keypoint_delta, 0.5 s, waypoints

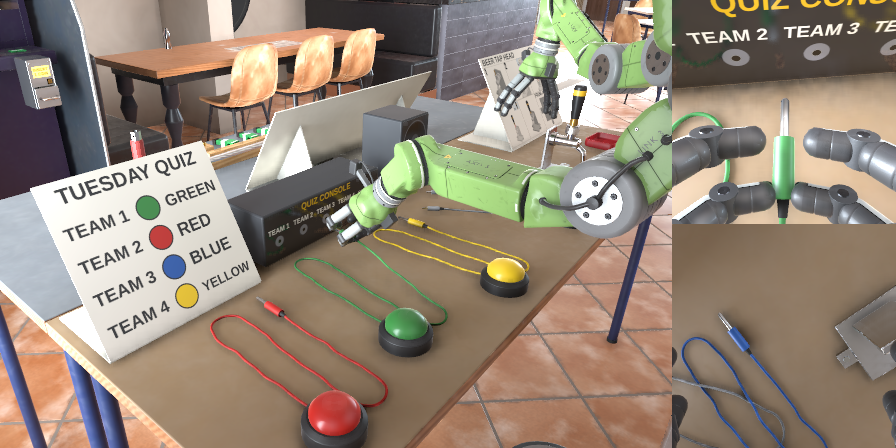R 500 361 1407, -13 99 8, 96 11 24, 126, tips 18 -74 147, 18 74 147, -18 74 147, -18 -74 147. L 22 488 955, -45 75 49, 74 0 67, 19, tips 18 18 131, 18 -18 131, -18 -12 132, -18 12 132. Base. Camera 546, 0 44 90, 100 0 0

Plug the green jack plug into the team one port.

R500500500 L446474447483500488495500489t500500500i500500500m500511494r500489494
